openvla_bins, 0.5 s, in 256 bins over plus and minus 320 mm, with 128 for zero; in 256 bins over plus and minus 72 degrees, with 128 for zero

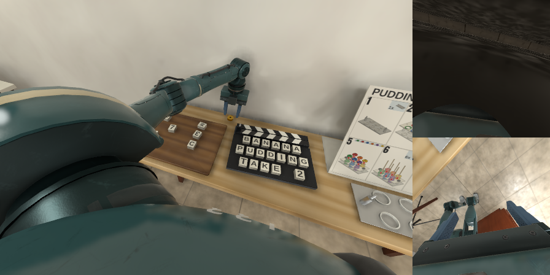R 409 248 130, 0 67 74, 71 52 -47, 110. L 117 -112 743, -2 67 74, 94 27 -22, 46. Base. Head 45 47. Camera 510, 0 -68 -73

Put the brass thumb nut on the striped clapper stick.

128 128 128 128 128 128 255 128 133 134 128 128 128 107 128 128 128 128 128
